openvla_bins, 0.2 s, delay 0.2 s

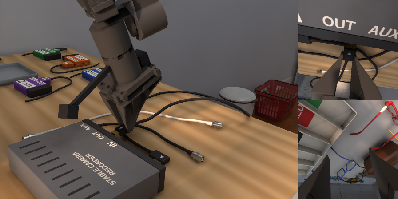R 306 138 173, 21 74 64, -14 -62 77, 75. L -46 49 577, 28 75 60, -67 -30 68, 19. Camera 304, 6 -92 -39

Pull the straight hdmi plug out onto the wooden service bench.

128 128 128 128 128 128 255 125 133 129 119 132 131 32
